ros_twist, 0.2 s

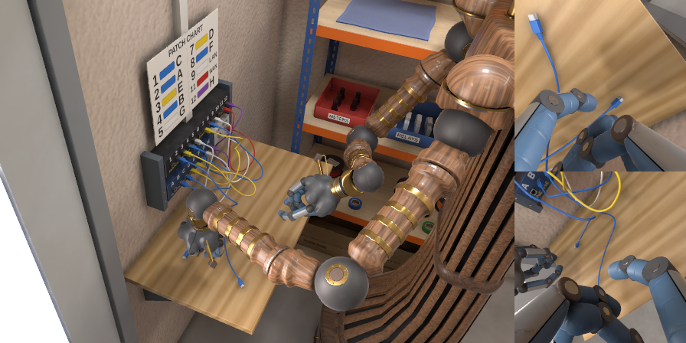R 467 243 238, 74 2 -68, -68 7 -73, 0, tips 0 18 151, 27 0 179, 0 -24 111, -27 0 179. L 676 403 119, 13 -22 -97, 11 97 -21, 0, tips 0 -33 116, 20 0 179, -1 8 148, -20 0 179. Base. Camera 266 1226 1254, 22 -72 -66, -94 -34 5

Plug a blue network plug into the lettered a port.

right_twist: {linear: {x: 0.000, y: 0.000, z: 0.000}, angular: {x: 0.00, y: 0.00, z: 0.00}}
right_gripper: {position: 0.000}
right_thumb: {thumb_x: 0.000, thumb_y: 0.000, thumb_z: 0.000}
right_index: {index_x: 0.000, index_y: 0.000, index_z: 0.000}
right_middle: {middle_x: 0.000, middle_y: 0.000, middle_z: 0.000}
right_ring: {ring_x: 0.000, ring_y: 0.000, ring_z: 0.000}
left_twist: {linear: {x: 0.094, y: -0.106, z: -0.061}, angular: {x: 0.45, y: -0.09, z: -0.01}}
left_gripper: {position: 0.000}
left_thumb: {thumb_x: 0.000, thumb_y: 0.000, thumb_z: 0.000}
left_index: {index_x: 0.000, index_y: 0.000, index_z: 0.000}
left_middle: {middle_x: 0.000, middle_y: 0.000, middle_z: 0.000}
left_ring: {ring_x: 0.000, ring_y: 0.000, ring_z: 0.000}
cmd_vel: {linear: {x: 0.000, y: 0.000}, angular: {z: 0.00}}
